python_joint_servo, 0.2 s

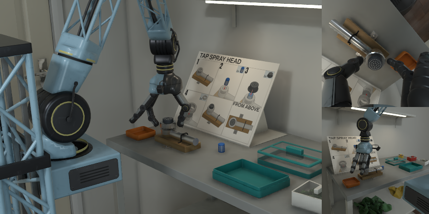R joints 2 24 31 122 -20 39 -89, 540 220 76, 0 0 -100, -66 75 0, 66, tips 0 -46 176, 30 121 160, 0 44 178, -30 124 157. Torso joints 468. Camera -428 -1311 628, 51 82 -27, 84 -54 -5
arm.servo_j([0.027, 0.418, 0.540, 2.137, -0.345, 0.672, -1.549])
arm.gripper.move(0.066)
arm.move_thumb(0.000, -0.046, 0.176)
arm.move_index(0.030, 0.121, 0.160)
arm.move_middle(0.000, 0.044, 0.178)
arm.move_ring(-0.030, 0.124, 0.157)
torso.move(0.468)

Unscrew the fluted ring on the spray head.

arm.servo_j([-0.056, 0.402, 0.439, 2.136, -0.275, 0.660, -1.202])
arm.move_thumb(0.000, -0.047, 0.176)
arm.move_index(0.030, 0.124, 0.157)
arm.move_ring(-0.030, 0.125, 0.157)
